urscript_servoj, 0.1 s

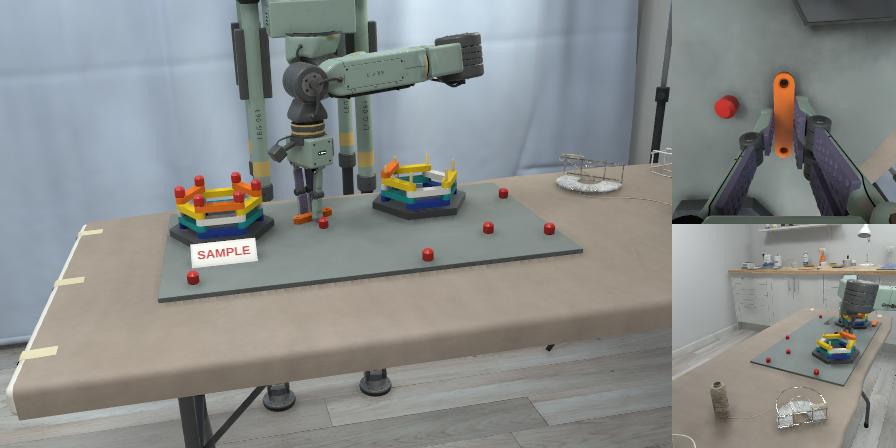R joints -53 99 86 129 81 88 -12, 590 -76 30, 0 0 -100, -90 -44 0, 17. Torso joints 549. Base. Camera 1828 -242 470, -92 16 -36, 18 98 -4
servoj([-0.9308, 1.7206, 1.5002, 2.2477, 1.4106, 1.5287, -0.2055])
rq_move(219)
set_torso([0.549])
set_base([0.000, 0.000, 0.0000])

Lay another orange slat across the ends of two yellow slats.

servoj([-0.9332, 1.7253, 1.4905, 2.2471, 1.4012, 1.5332, -0.2038])
rq_move(255)
set_base([0.000, 0.000, -0.0001])
